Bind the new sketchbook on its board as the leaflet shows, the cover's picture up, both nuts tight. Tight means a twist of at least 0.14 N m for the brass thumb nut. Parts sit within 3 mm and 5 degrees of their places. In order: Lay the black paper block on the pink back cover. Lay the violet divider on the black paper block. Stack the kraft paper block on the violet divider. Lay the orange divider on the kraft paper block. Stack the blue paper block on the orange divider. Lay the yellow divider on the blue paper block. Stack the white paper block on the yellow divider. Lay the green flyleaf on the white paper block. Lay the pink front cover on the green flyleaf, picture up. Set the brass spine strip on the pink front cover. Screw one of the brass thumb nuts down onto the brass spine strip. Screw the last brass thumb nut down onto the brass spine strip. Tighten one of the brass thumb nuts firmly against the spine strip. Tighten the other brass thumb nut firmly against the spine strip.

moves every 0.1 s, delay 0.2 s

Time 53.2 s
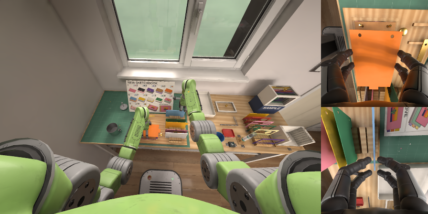C555 R546683375500600500505500600012t518486646i518514646m482514646r482486646e548617298 L472703336500600500506500600102t518560647i518442646m482442647r482560647e455638261 E502555

R499512499 L488503500
R499513498 L491506499
R499510499t500501500i500498500m500498500r500502500 L495506499
R500508499t500504500i500496500m500496500r500504500 L498508499
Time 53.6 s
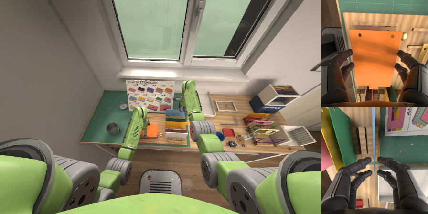C555 R546687375500600500505500600012t518486646i518514646m482514646r482486646e548618298 L468703336500600501505499600102t518560647i518442646m482442647r482560647e454638259 E502555

R501506499m500495500r500504500 L500510499
Rt500504500i500496500m500495500r500504500 L500512499
Rt500504500i500496500m500495500r500504500 L500514499t500497500i500507501m500506501r500494501
Ri500496500m500499500r500504500 L500512499t500499500i500502500m500502500r500498500
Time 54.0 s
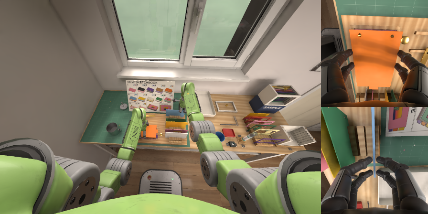C555 R546690375500600500505500600006t518489646i518511646m482511646r482489646e548619298 L467706336500600501505499600102t518560647i518442646m482442647r482560647e454639259 E502555

Rt500499500i500499500m500498499r500501500 L500507499t500501500i500499500m500499500r500501500
Rt500511494i500483491m500481490r500517491 L500502499t500501500i500499500m500498500r500501500
R500498499t500522487i500468479m500466478r500532479 L500499499t500502500i500498500m500498500r500502500
R500492499t500529481i500460470m500459469r500541469 L500494499t500502500i500498500m500497500r500502500
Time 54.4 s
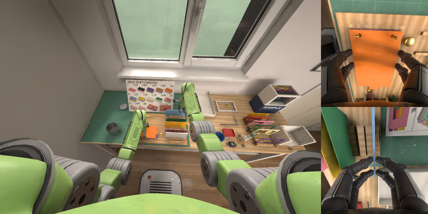C555 R546690375500600500505500600003t518490646i518509647m482509647r482491647e548619298 L467711336500600501505499600105t518562647i518441646m482441646r482561646e454640260 E502555

R499484499 L500487498501500500500t500504500i500494500m500495500r500504500
R498474499 L499479496505501500500t500502500r500502500
R496463499 L499473493509502501500r500501500
R492454498r500539471 L498471489513503502500
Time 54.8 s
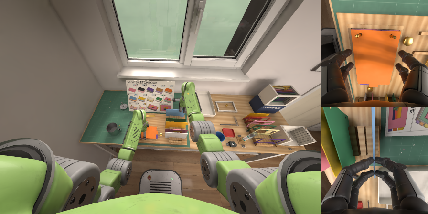C555 R546687375500600500505500600000t518493645i518507645m482507645r482493645e548619297 L467709336500600501505499600110t518565647i518438646m482437647r482564646e454639259 E502555

R488449497 L497472486516504502500
R483453492498500501500 L497473485519505502500
R478462484495501503500 L497473486520505502500
R472476473492501506500 L497473486520505502500
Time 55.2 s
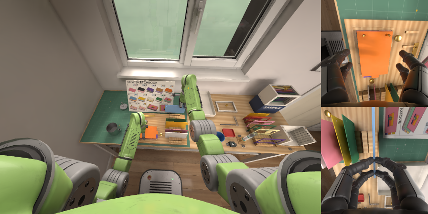C555 R542668374500600501505499600000t518493645i518507645m482507645r482493645e546613297 L466696332498598521510479597115t518565647i518435646m482435647r482565646e450639241 E502555

R468488464490501508500e494492489 L498473487520505502500e492495472
R466496463488502508500 L501474490520505502500e484493460
R465499467488502509500 L506475493520505502500e481491465
R465502477488502509500 L512476498520505502500e479491475
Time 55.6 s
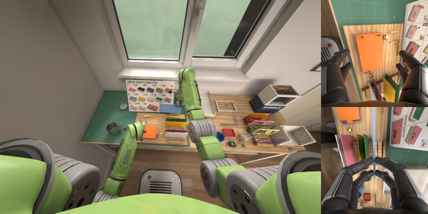C555 R530659363492599490506510599000t518493645i518507645m482507645r482493645e544610293 L465685328498588547517454587115t518565647i518435646m482435647r482565646e445637223 E502555

R466505486488502509500 L517477504520505502500
R467504493489502509500 L519478507520505502500
R469505495489501509500 L520478508520505502500
R470505494490501508500 L521478507520505502500
